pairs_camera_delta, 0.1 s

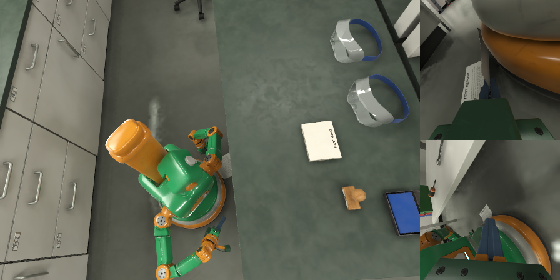R 66 401 1259, 40 -37 84, -21 85 48, 0. L 40 138 1638, 63 73 26, -77 53 35, 2. Camera 1610, -13 -35 -93

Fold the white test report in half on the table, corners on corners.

R: position x=+0 y=+0 z=+0 grip=+1 | L: position x=-8 y=-33 z=-7 rotation rx=-1.8 ry=-3.6 rz=+1.7 grip=-2
